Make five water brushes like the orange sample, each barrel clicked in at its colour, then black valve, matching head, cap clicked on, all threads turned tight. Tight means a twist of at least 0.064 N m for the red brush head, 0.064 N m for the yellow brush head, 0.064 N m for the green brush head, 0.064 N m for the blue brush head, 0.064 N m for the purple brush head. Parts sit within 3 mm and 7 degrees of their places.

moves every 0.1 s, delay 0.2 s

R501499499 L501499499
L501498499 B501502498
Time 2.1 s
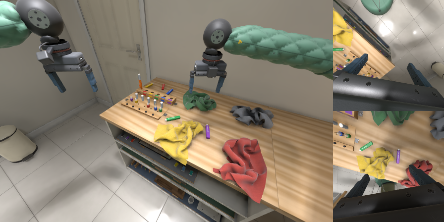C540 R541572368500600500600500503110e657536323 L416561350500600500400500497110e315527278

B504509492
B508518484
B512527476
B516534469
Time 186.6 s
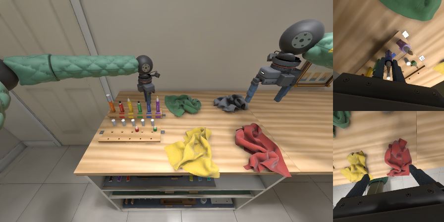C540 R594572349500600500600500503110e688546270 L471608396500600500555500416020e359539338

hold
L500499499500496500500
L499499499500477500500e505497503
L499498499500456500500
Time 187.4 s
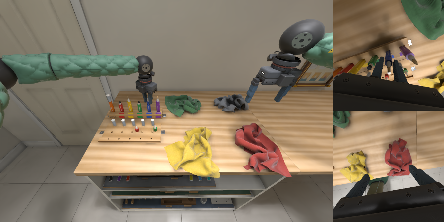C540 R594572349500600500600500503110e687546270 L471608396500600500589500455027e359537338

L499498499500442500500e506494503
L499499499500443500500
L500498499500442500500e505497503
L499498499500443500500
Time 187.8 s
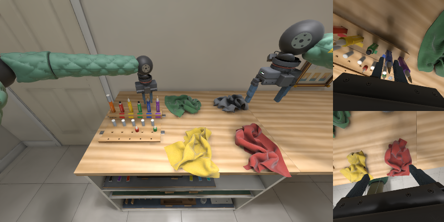C540 R594572349500600500600500503110e688546270 L471608396500600500593500537027e360535338

L499498499500442500500e504495502
L499499499500442500500
L500498499500442500500e506494503
L499499499500444500500
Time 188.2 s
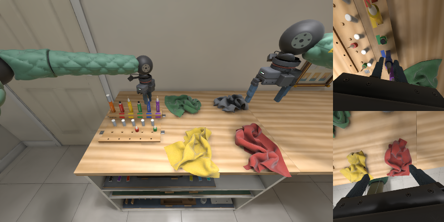C540 R594572349500600500600500503110e688546270 L471608396500600500536500593027e360533338

L499498499500443500500e507493503
L499499499500443500500
L500498499500443500500
L499499498500443500500e506495503
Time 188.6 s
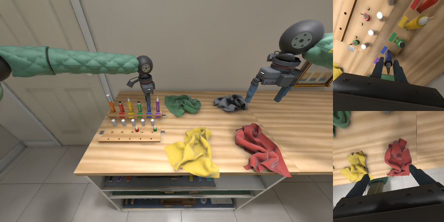C540 R594572349500600500600500503110e688546270 L471608396500600500454500589027e361529337

L499499499500442500500
L499498499501442500500e506492502
L499499499501443500500
L499498499500442500500e506493502
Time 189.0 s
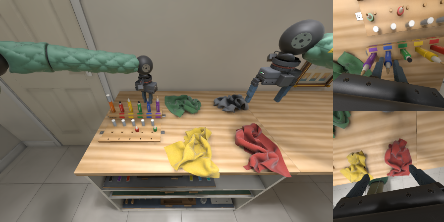C540 R594573349500600500600500503110e688546270 L471608396500600500403500526027e362526337

L499499499500442500500
L499498499500442500500e507491502
L499499499500442500500
L499498499500443500500e507491502
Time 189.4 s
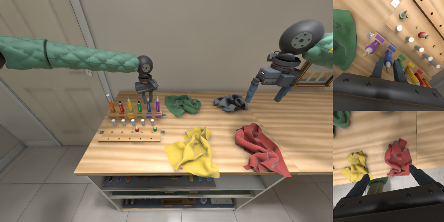C540 R594572349500600500600500503110e687546270 L471608396500600500416500446027e363522337

L499499498500444500500
L499499499501446500500e507492502
L500498499501464500500
L499498499
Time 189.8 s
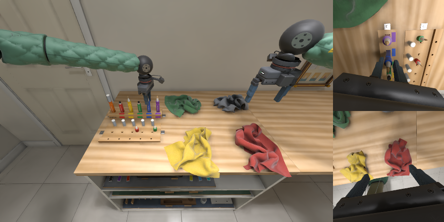C540 R594572349500600500600500503110e687546270 L471608396500600499483499401027e365518336

L499499499
L499499499500500500497
hold
L499499499500500500497
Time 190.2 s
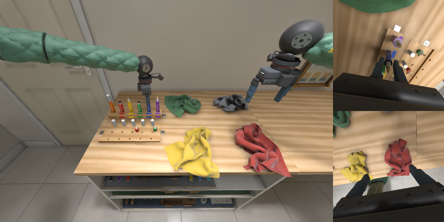C540 R594572349500600500600500503110e687546270 L471608396500600500515500401027e365516336

hold
L499498499500500499497
hold
L499498499500504500497
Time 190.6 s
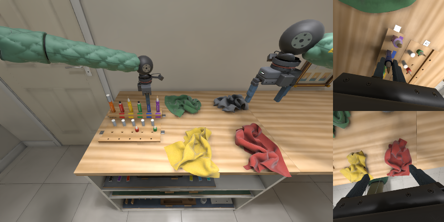C540 R594572349500600500600500503110e687546270 L471608396499600500515500401022e365516336

L499498499500524500500e504506505
L499498499500544500500
L499498499500555500500e500514505
L499498499500557500500
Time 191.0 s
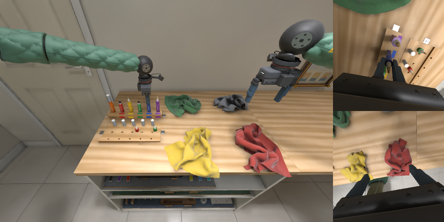C540 R594572349500600500600500503110e687546270 L471608396500600500501500400020e365516336

L500498499500557500500e501514505
L500498499500556500500
L499498498500558499500e501512504
L499498498500558499500
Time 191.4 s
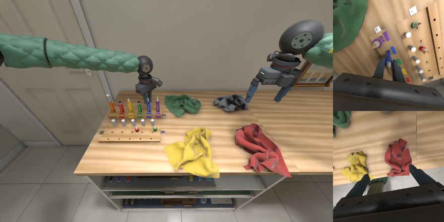C540 R594572349500600500600500503110e688546270 L471608396499600500428500430020e363521337

L499499499500557500500e500513504
L499499499500557500500e502513505
L499499499500557500500
L499499499500558500500e502510504
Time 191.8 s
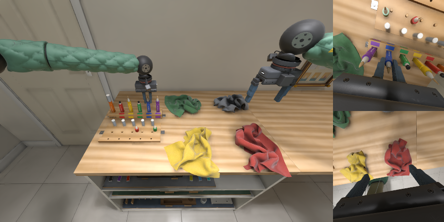C540 R594572349500600500600500503110e688546270 L471608396500600500400500506020e362525337

L499499499500558500500
L499499499500558500500e504510505
L499499499500558500500
L499499499500558500500e503509504
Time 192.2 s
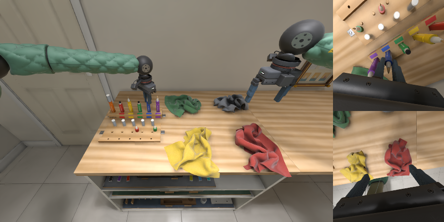C540 R594572349500600500600500503110e687546270 L471608396500600500437500578020e361529337

L499499499500557500500
L499499499500557500500e503509504
L499499499500558500500
L499499499500557500500e503508504
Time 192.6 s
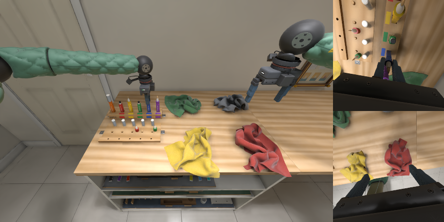C540 R594572349500600500600500503110e687546270 L471608396500600500516500599020e360532338

L499499499500558500500
L499499499500558500500e502508503
L499499499500557500500
L499499499500557500500e504508504
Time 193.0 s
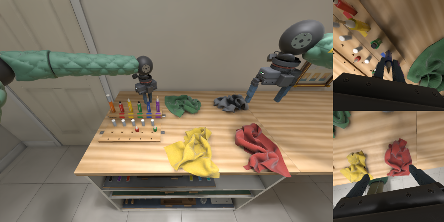C540 R594573349500600500600500503110e688546270 L471608396500600500584500554020e360535338

L499499499500558500500
L499499499500558500500e504508504
L499499499500557500500
L499499499500554500500e503505503
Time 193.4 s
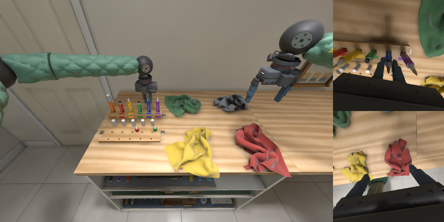C540 R594572349500600500600500503110e687546270 L471608396500600500597500474021e359538338

L499499499500534500500
L499498499500513500500
hold
hold
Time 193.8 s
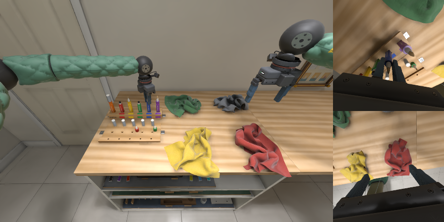C540 R594572349500600500600500503110e688546270 L471608396500600500557500418021e359539338

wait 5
L499498499500500500510
L499498499500500500509
hold
hold
L500498499500488500500
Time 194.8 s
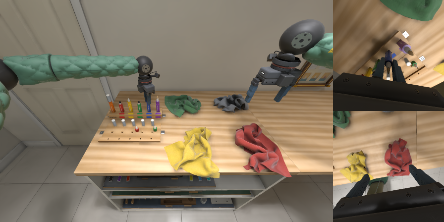C540 R594572349500600500600500503110e687546270 L471608396500600500555500417029e359539338

L500498499500467500500
L499499499500451500500e505498503
L499499499500445500500
L499498499501445500500e505497503
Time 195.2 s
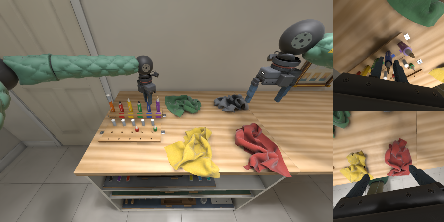C540 R594572349500600500600500503110e688546270 L471608396500600500571500430030e359539338

L499499499501446500500
L499499499500445500500e505496503
L499499499500445500500
L499497499500444500500e506495503
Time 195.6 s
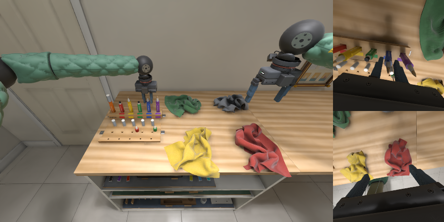C540 R594572349500600500600500503110e687546270 L471608396500600500600500502030e359537338

L499499498500445500500
L499499499500445500500e506495503
L499499499500446500500
L499498499500444500500e504495502
